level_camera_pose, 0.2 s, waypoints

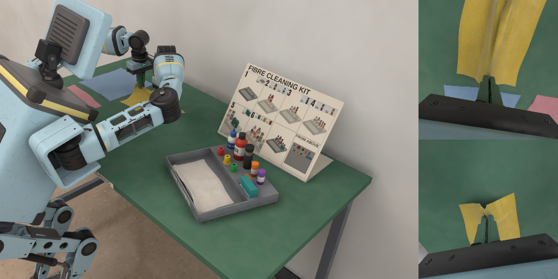R -131 853 1534, 0 100 0, -74 0 -68, 2. L -255 853 1670, 1 100 0, -73 1 -68, 2. Base. Camera 920, 3 56 83, 100 -6 0
R467713634500600500426500432002 L436713668501600500427501432002 B500500500

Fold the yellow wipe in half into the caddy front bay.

R467702633500600500426500433000 L436702668500600500427500432004
